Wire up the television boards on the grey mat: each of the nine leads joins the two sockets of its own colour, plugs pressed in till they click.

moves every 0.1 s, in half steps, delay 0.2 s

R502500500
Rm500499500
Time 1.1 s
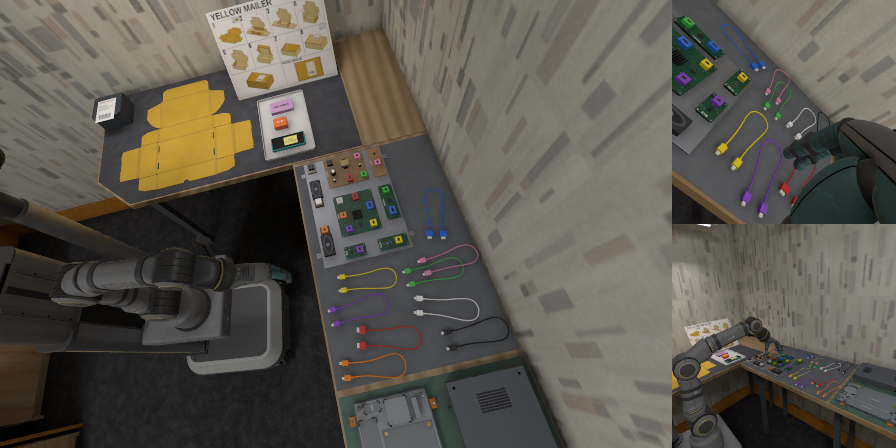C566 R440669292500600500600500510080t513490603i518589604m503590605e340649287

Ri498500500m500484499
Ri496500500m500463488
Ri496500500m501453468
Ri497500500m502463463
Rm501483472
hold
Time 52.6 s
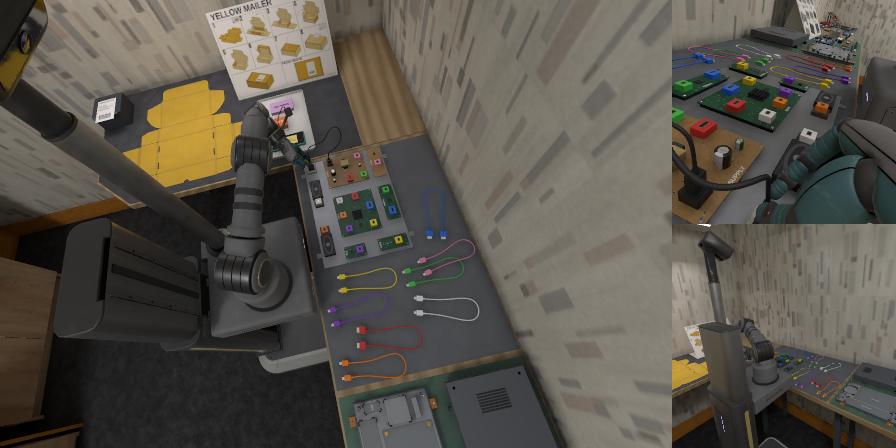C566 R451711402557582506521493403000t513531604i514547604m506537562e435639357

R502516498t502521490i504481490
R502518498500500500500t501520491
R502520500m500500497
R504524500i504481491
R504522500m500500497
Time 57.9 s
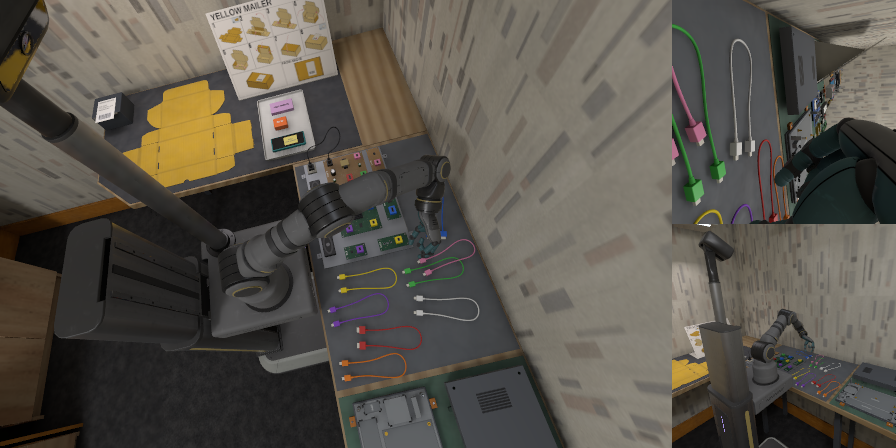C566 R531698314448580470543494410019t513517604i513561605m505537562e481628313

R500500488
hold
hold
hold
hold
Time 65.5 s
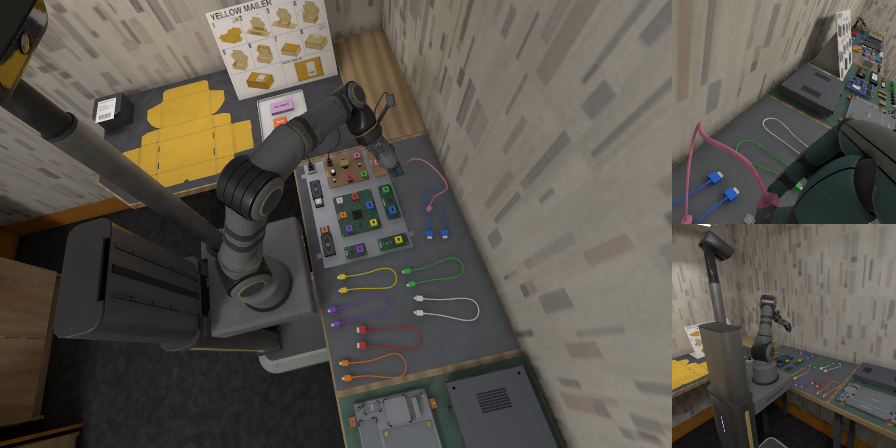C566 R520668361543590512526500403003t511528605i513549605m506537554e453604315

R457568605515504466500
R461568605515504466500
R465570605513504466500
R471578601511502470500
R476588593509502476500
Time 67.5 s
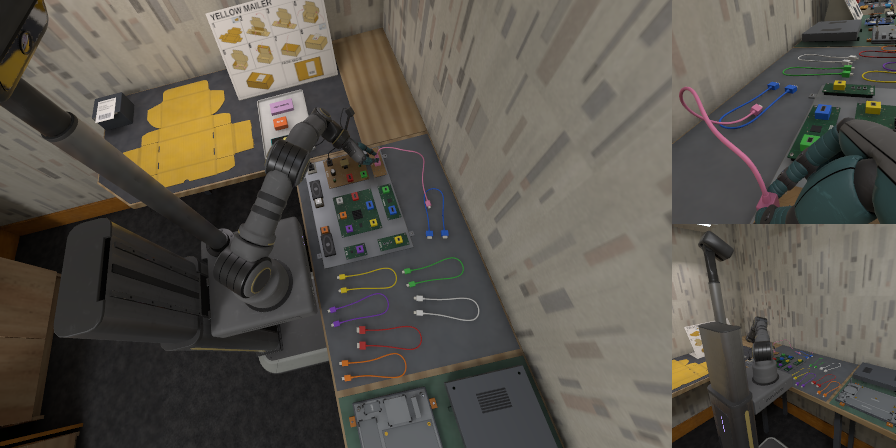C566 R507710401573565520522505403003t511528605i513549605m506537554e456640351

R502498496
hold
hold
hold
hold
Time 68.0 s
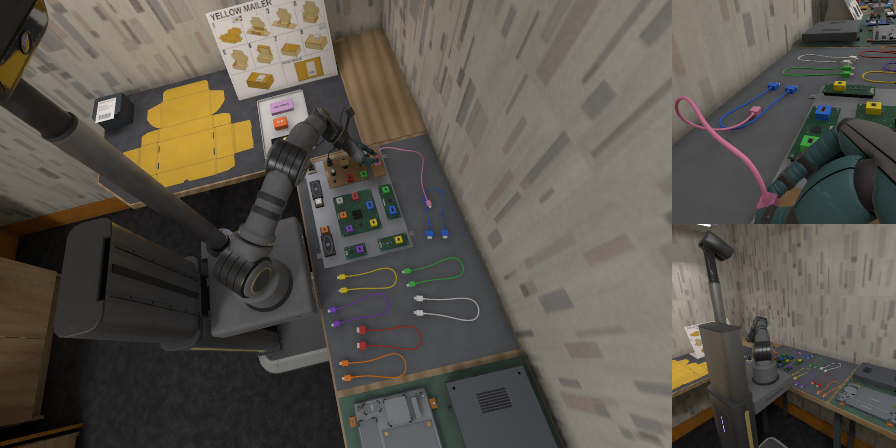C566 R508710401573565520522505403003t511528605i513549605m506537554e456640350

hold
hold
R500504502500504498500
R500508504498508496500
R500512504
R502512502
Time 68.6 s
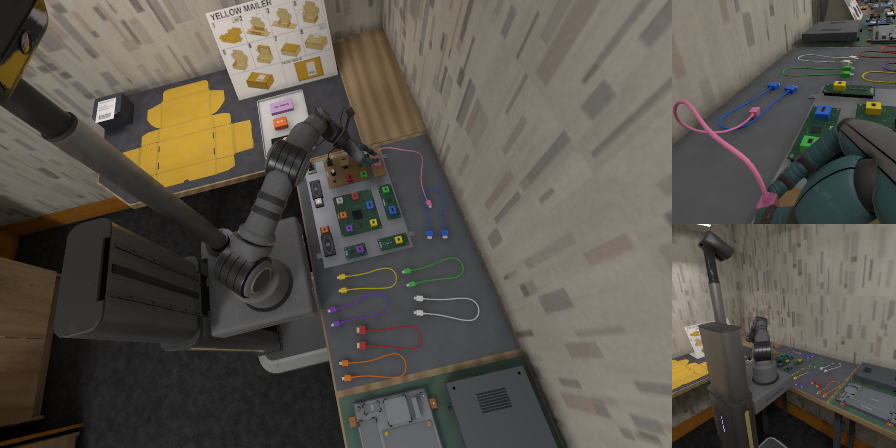C566 R508710401574565520522505403003t511528605i513549605m506537554e456640351

R502510500
R502508498
hold
hold
hold
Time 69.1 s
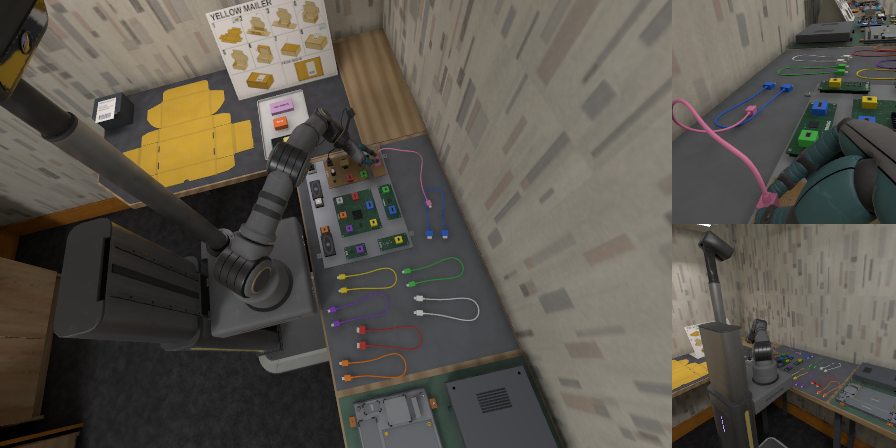C566 R508712401575564517519504402002t512528605i513549605m506537554e456644352

hold
R500502500496498510500t503522492i504481492
R502504500492496518500t504527488i505475488
R506504500489494526500t504527488m500501499
R508506502487494530500i505475487
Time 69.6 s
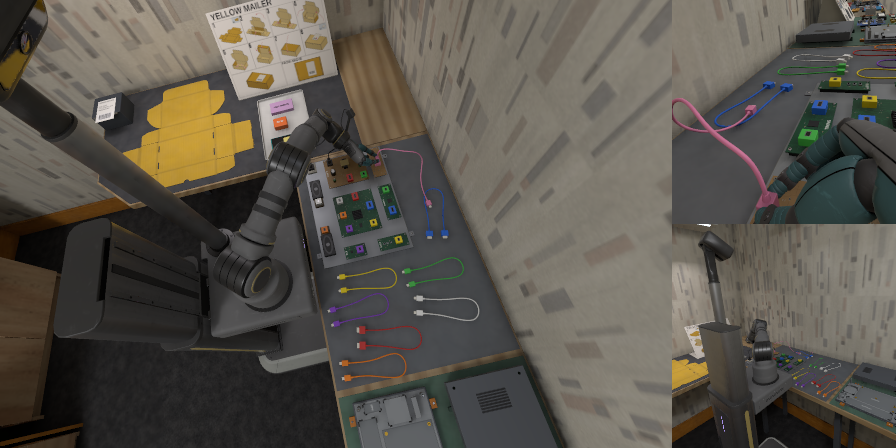C566 R508713401575564517519503402002t512528605i513549605m506537554e456644352

R510506502489494534500
R508506502491496532500
R502508500493498524500
R492510498
R490512498
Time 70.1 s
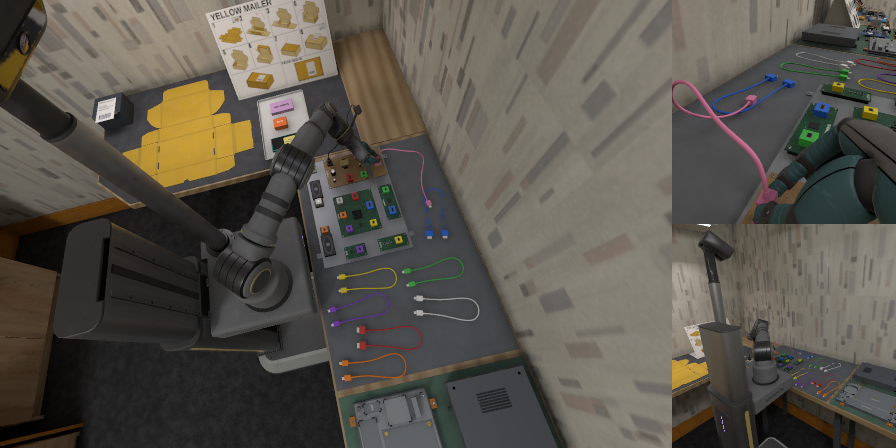C566 R508713402561578514522500402002t514529604i514549606m506538553e458644351

hold
R498510500t501526489
R504510500
R506510500
hold
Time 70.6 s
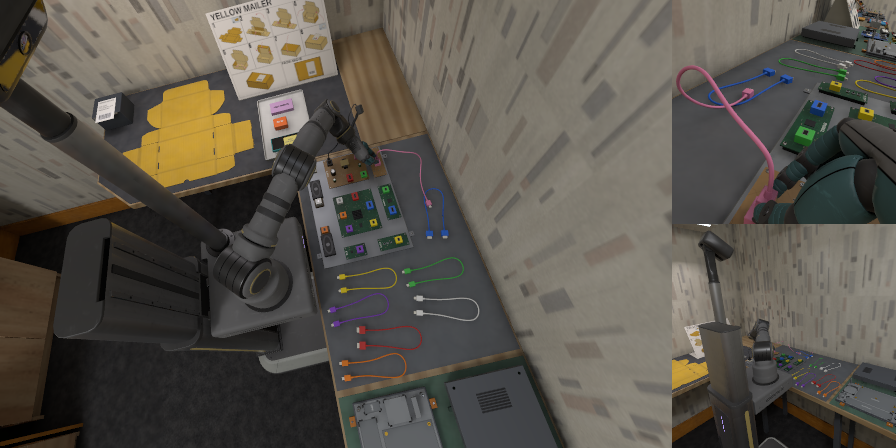C566 R507714401557581513522500403002t514529605i514549606m506538553e459644351

hold
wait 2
R500500500t500520492i503480491
R500496498500500500500t500507498i501493498
R496492498t500499500i500501500
R492490496
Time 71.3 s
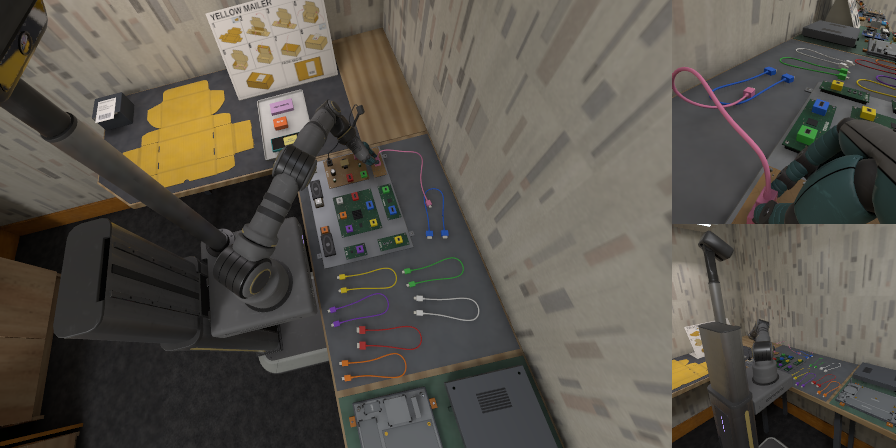C566 R508714401557581513522500403002t514529605i514549606m506538553e459645351

R482482494t500498500i499501500
R474476491t500498500i499501500
R470464491498498502500t500494499i500505499m500500501
R472454489496496504500t500490499i500510499m500501503
R482438488490490506500t500488500i500512500m500499504
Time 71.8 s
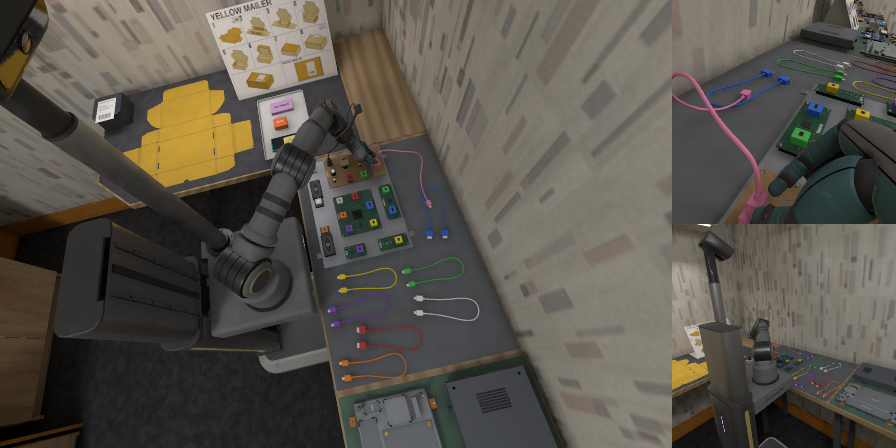C566 R505712401557581513522499403006t514526605i513552606m506538553e459642350

R492426486484484510500t499492500m500500505
R504414486476476513500m499500505
R514406486472470515500m499500504
R520400485468466517500m500499504
R524398485468464519500
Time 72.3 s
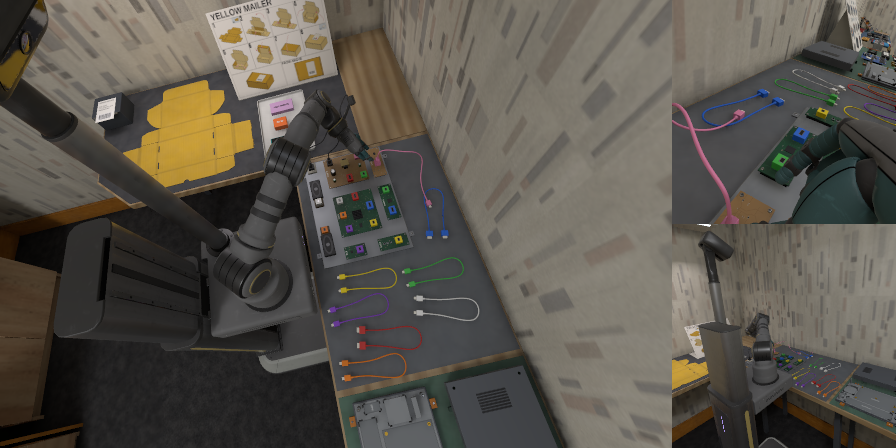C566 R502700399552585511530493405023t513515604i513564606m506538558e458633347

R524398485468464519500
R528404483468464517500
R537416477468464517500
R545432469466466517500
R559454457466466519500
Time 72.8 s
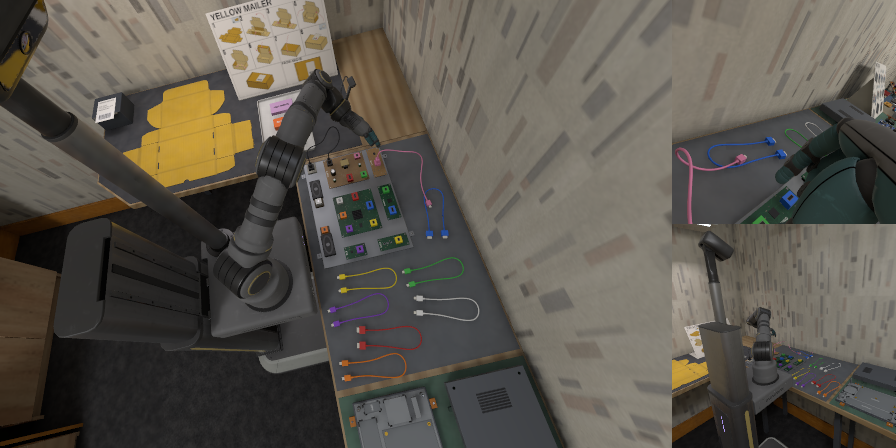C566 R506681396539592502553479418024t513514604i513565606m505537562e457624340

R569474450466466519500
R577488444468464519500
R581494442468464517500
R584498440468464517500
R584500440468464517500
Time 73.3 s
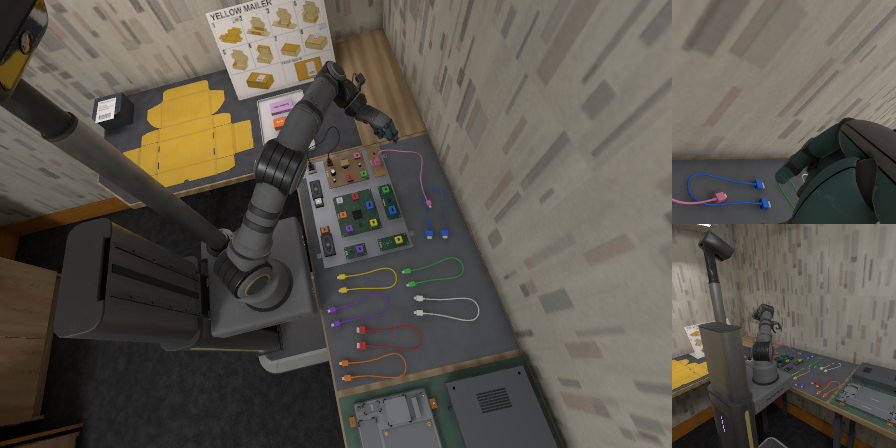C566 R517672388528595489574471439024t513514604i513565606m506537562e460619333

R584502440468464519500
R577510442468464519500
R569524450468464519500
R557542459468464517500
R545564469468464517500e520516499
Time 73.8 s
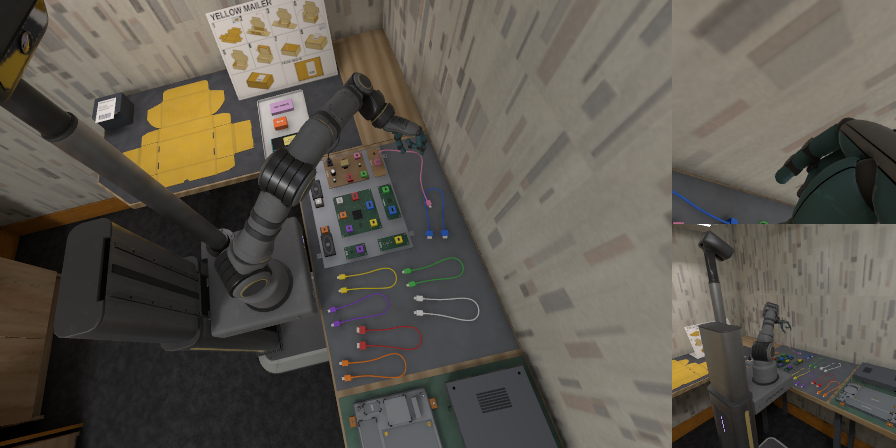C566 R532672376521594473589471466024t513514604i513565606m506537562e464617326

R533580477468464517500
R524590483468466517500
R520596485468466517500
R520600487468466519500
R520600487468464519500
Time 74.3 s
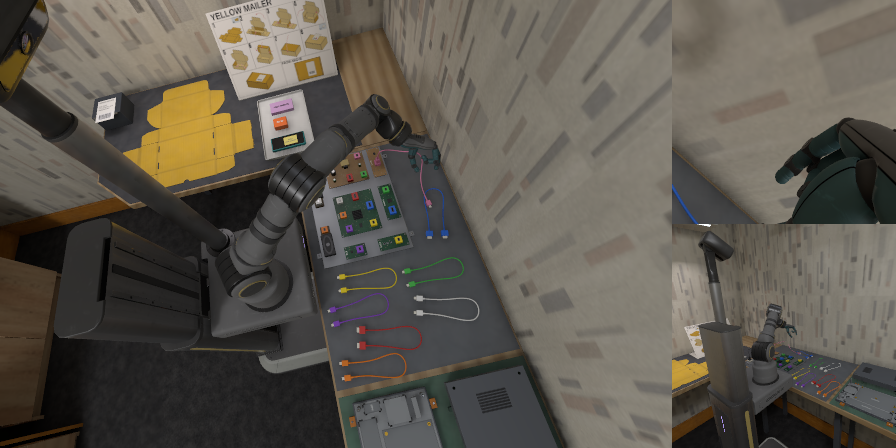C566 R541684369518589457597478495024t513514604i513565606m506537562e469620325

R518598486470466517500
R516594488474470515500
R512584490480476511500
R510572492486482510500
R504554496
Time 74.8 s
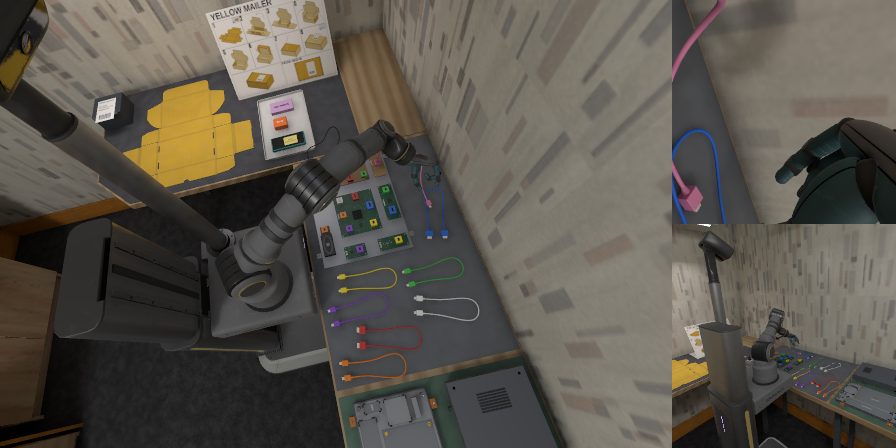C566 R545704367519580443597492521024t513514604i513565606m506537562e474628327

R502536496
R502518498498498500500
hold
hold
R500500498
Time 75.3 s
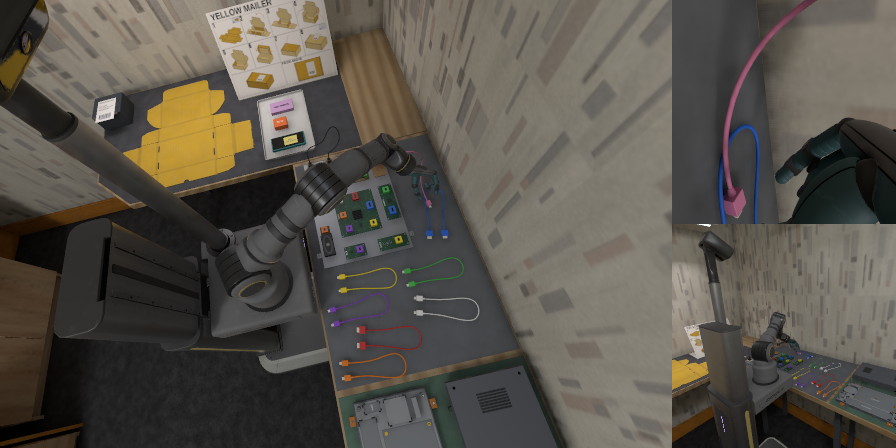C566 R546714366521577439596498529024t513514604i513565606m506537562e477634329

hold
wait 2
R502518496t500503500i500496499
R504534492502500502500t500505500i500494499
R504542490t500505500
R504536492t500504500i500496500
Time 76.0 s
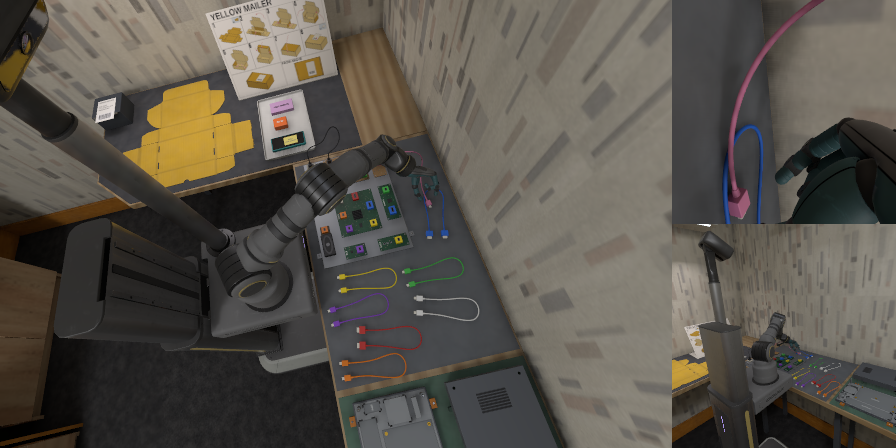C566 R546716366521576439596497529022t513515604i513563605m506537562e477634329

R502522494t500504500i500497500
R500512496t500504500i500497500
R500504498t500504500i500497500
Rt500504500i500497500
Rt500504500i500497500
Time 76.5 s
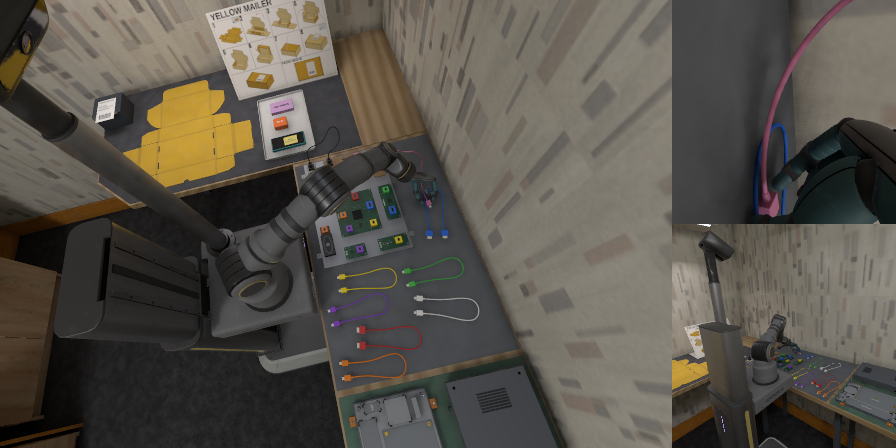C566 R547722365520577439596498529012t513522604i513557605m506537562e478638330

Rt500504500i499497500
Rt500505500i499497500
Rt500505500i500496500
Rt500505500i500496500
Rt500506500i500501500
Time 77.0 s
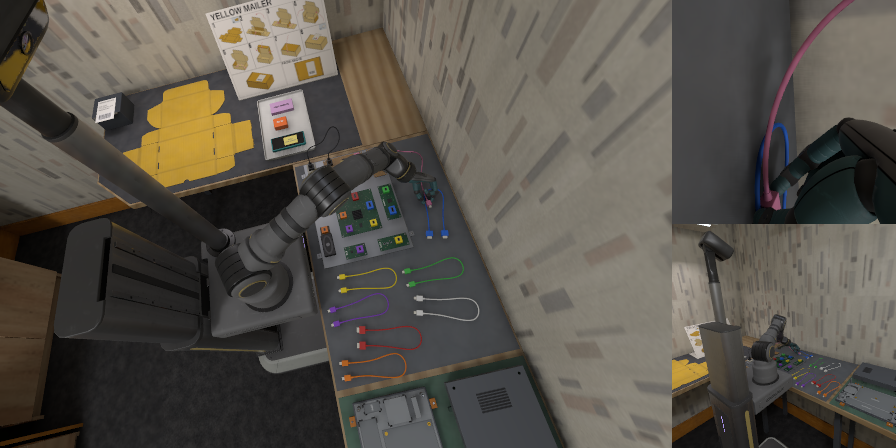C566 R547722365520577439596498529005t512527605i513553605m506537562e478638330

Rt501504499i501497499
Rt501509497i501491498m500500499
Rt502513495i502486496m500500497
R500496498t501508498i501491498
R500490498t501507498i501493498m500500497
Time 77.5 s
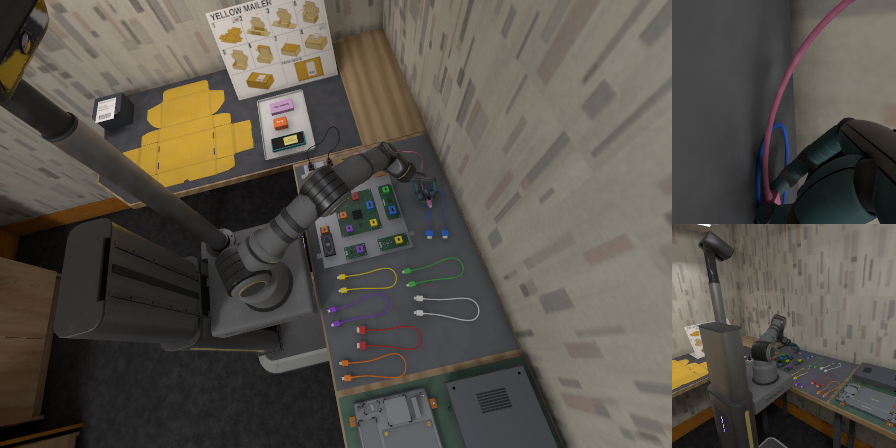C566 R547722365520577439596498529002t512529605i513552606m506537562e478638330

R500474500502502498500m500500497
R498456500504504498500
R494438502510508494500m500500497
R490420504516514490500
R486406508524520487500
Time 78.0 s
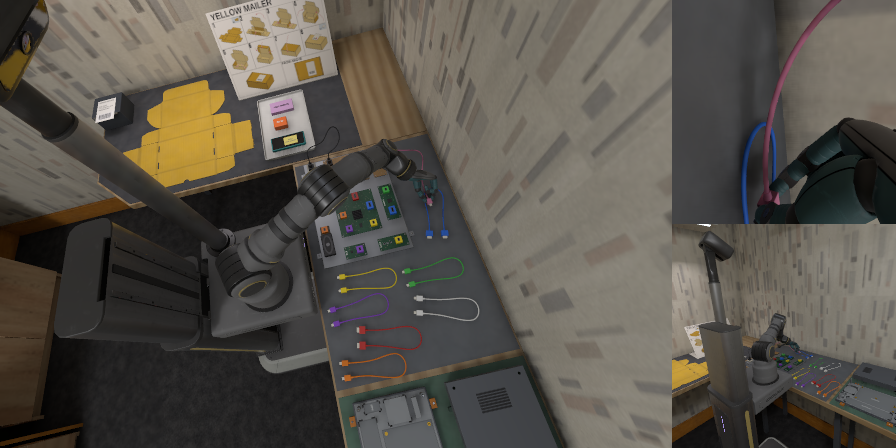C566 R547718365520577440596497528002t512529605i513551606m506537557e478636329

R484398510530524485500
R482396510532528483500
R480394509534530481500
R480394509534530481500
R480394511534530481500
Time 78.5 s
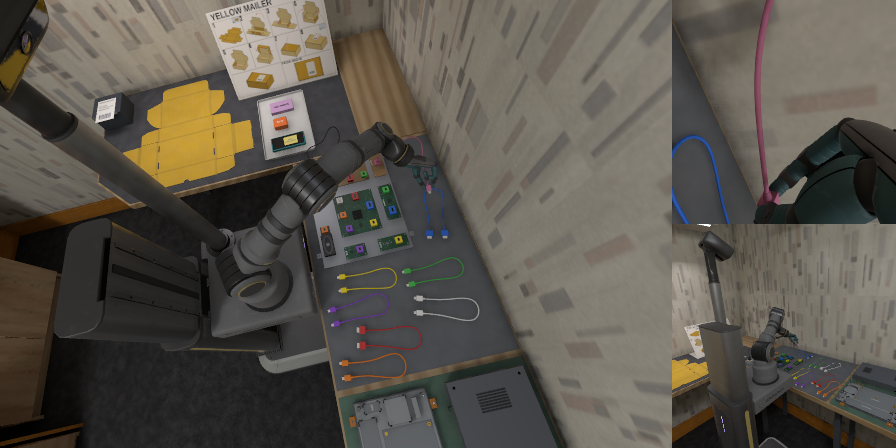C566 R544699367520585452598484513002t512529605i513551606m506537556e473625326

R478396511534530481500
R476402513535530479500
R467414521535530479500
R457430529535530479500
R443450541534530481500
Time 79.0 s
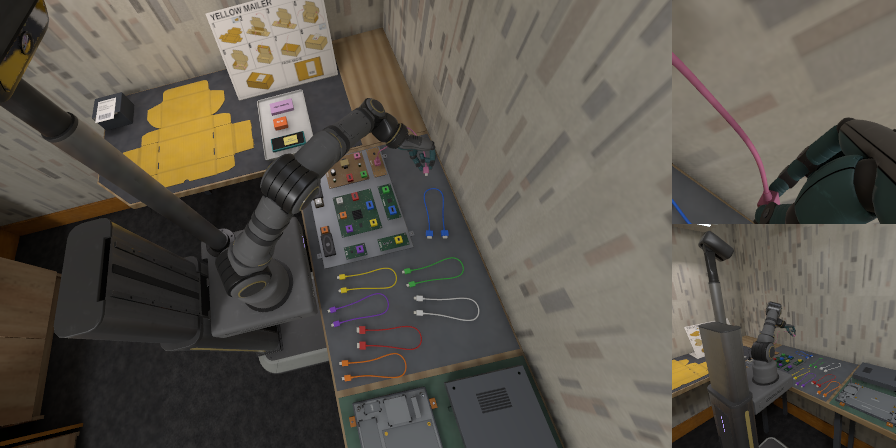C566 R539679370524592469595470487002t512529605i513551606m506537556e466616322

R433470548534530481500
R423486556534530481500
R418496560536530481500
R414500562536530481500
R414500562536530481500
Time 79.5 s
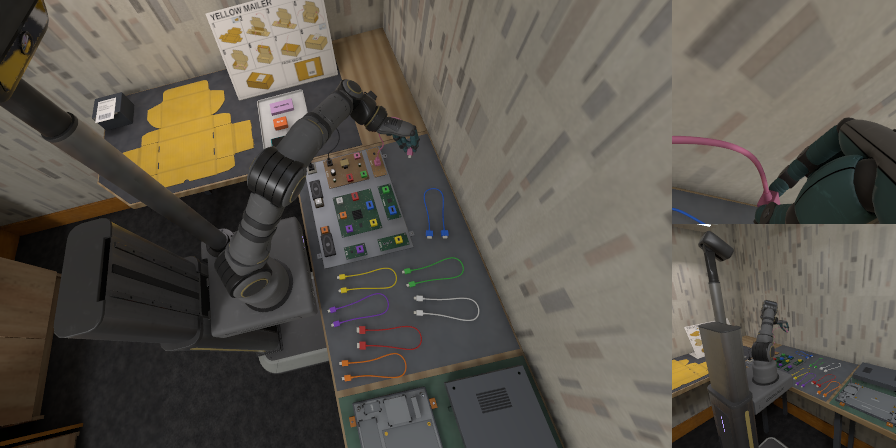C566 R528671380532593485585464460002t512529605i513551606m506537556e460613325

R414500562535530479500
R414500562535530479500
R414502560534530481500
R416504560534530481500
R423512556534530481500
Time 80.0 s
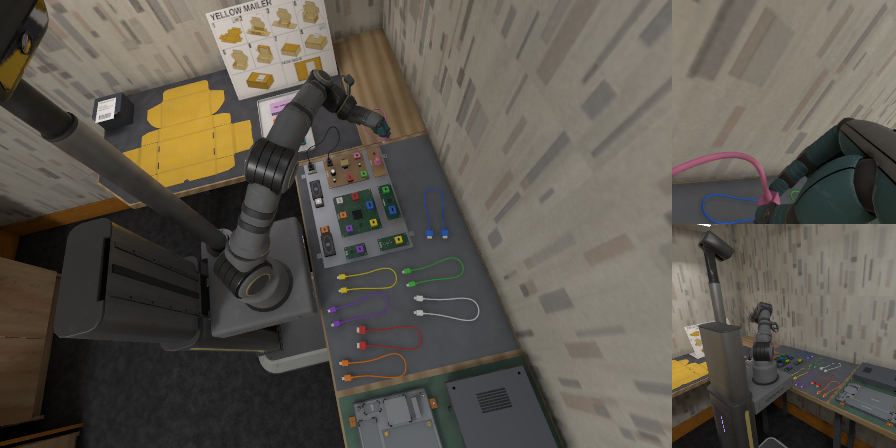C566 R511672393544590500569466436002t512529605i513551606m506537555e456616333

R431526550537530479500
R443546541537528479500
R455568531536528481500
R465586523534528481500
R472596517534530481500
